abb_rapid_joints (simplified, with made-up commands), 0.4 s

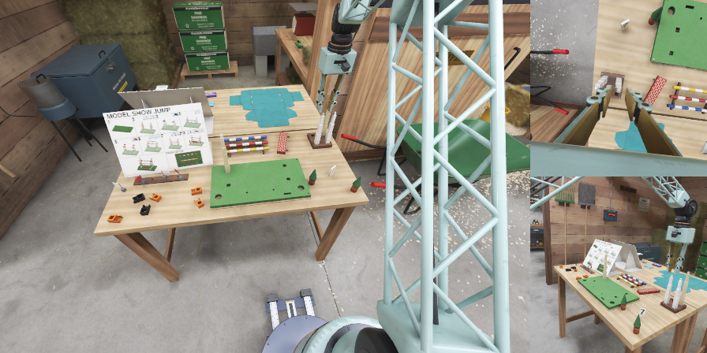R joints 2 47 71 0 62 -13, 969 -39 244, 0 0 -100, -18 98 0, 35. Torso joints 146. Base. Camera 58 213 754, 66 2 -75, 4 -100 0
MoveAbsJ [2.4,46.9,71.3,0.1,62.0,-12.8], v10, fine, tool0;
g_MoveTo 34.9;
Set_torso [146.4];
Set_base [0.0,0.0,0.0];

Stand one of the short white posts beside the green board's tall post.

MoveAbsJ [2.3,47.6,71.8,0.1,60.8,-12.2], v20, fine, tool0;
